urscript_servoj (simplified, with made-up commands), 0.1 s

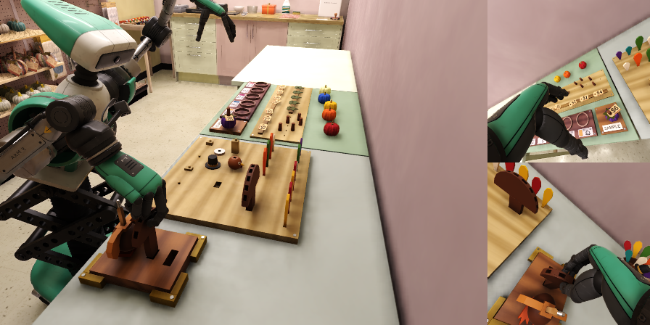R joints 138 104 -82 112 84 -94 21, 430 -507 110, -7 2 -100, 96 -28 -7, 10, tips 15 33 124, 24 58 126, 6 59 126, -10 43 56, -22 42 51. L joints 155 47 -81 91 95 -104 45, 519 196 312, 0 0 -100, -100 0 0, 96, tips 15 12 123, 21 -106 124, 4 -106 125, -13 -107 122, -28 -104 102. Torso joints 87. Base. Camera 600 -956 502, 2 86 -52, 100 -1 2
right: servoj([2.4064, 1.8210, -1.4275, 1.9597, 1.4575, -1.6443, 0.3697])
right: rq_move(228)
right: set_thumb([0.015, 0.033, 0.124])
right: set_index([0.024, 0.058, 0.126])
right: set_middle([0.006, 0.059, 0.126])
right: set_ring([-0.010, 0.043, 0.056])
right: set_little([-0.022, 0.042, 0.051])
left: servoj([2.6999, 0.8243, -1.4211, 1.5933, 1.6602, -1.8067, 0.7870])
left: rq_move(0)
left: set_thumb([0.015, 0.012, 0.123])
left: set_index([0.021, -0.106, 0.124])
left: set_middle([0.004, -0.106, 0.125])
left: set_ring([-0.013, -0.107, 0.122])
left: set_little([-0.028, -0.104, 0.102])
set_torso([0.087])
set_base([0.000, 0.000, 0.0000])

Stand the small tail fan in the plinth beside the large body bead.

right: servoj([2.4029, 1.8306, -1.4318, 1.9695, 1.4535, -1.6285, 0.3624])
right: rq_move(255)
right: set_thumb([0.018, 0.051, 0.118])
right: set_index([0.022, 0.049, 0.123])
right: set_middle([0.006, 0.050, 0.122])
right: set_little([-0.021, 0.042, 0.051])
set_base([0.000, 0.000, 0.0003])
